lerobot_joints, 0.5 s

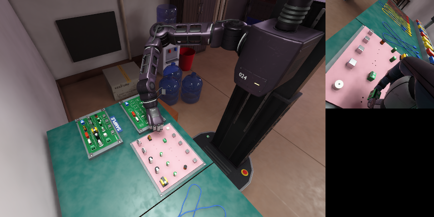R joints 84 54 -114 99 115 -34 -55, 452 -146 45, 0 0 -100, 18 98 0, 4, tips 13 27 105, 13 50 105, 6 37 57, -8 34 51, -17 33 46. Torso joints 631. Base. Camera 682 225 640, -39 -57 -73, -83 56 1
{"j1.pos": 84.3, "j2.pos": 53.5, "j3.pos": -114.1, "j4.pos": 98.9, "j5.pos": 115.1, "j6.pos": -34.4, "j7.pos": -54.7, "grip.pos": 5, "thumb_x.pos": 12.6, "thumb_y.pos": 26.7, "thumb_z.pos": 104.5, "index_x.pos": 13.3, "index_y.pos": 50.3, "index_z.pos": 105.4, "middle_x.pos": 5.7, "middle_y.pos": 36.9, "middle_z.pos": 57.3, "ring_x.pos": -8.0, "ring_y.pos": 34.1, "ring_z.pos": 51.0, "little_x.pos": -17.3, "little_y.pos": 32.9, "little_z.pos": 46.3, "t1.pos": 630.8, "forward.pos": 0.0, "left.pos": 0.0, "turn_left.pos": 0.0}

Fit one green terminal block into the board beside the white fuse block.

{"j1.pos": 92.5, "j2.pos": 57.3, "j3.pos": -123.6, "j4.pos": 105.2, "j5.pos": 95.9, "j6.pos": -23.2, "j7.pos": -19.3, "grip.pos": 0, "thumb_x.pos": 14.3, "thumb_y.pos": 38.4, "thumb_z.pos": 100.7, "index_x.pos": 14.8, "index_y.pos": 40.0, "index_z.pos": 102.3, "middle_x.pos": 5.7, "middle_y.pos": 37.9, "middle_z.pos": 52.9, "ring_x.pos": -8.0, "ring_y.pos": 35.0, "ring_z.pos": 47.5, "little_x.pos": -17.6, "little_y.pos": 34.0, "little_z.pos": 43.7, "t1.pos": 630.8, "forward.pos": -0.1, "left.pos": 0.1, "turn_left.pos": 0.0}
